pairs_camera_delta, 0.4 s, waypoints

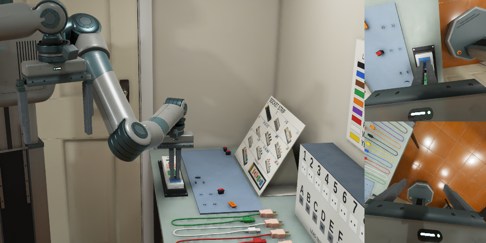R -278 26 1157, -1 95 30, -87 14 -47, 128. L -27 200 1874, -1 95 30, -99 3 -11, 8. Base. Camera 803, 1 -96 -30

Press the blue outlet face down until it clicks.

R: position x=+0 y=+0 z=+0 rotation rx=+0.0 ry=+0.0 rz=-0.1 | L: position x=+27 y=-11 z=-22 rotation rx=+0.0 ry=-0.9 rz=-0.6 grip=+4 | base forward=+0 left=+0 turn_left=+0.0
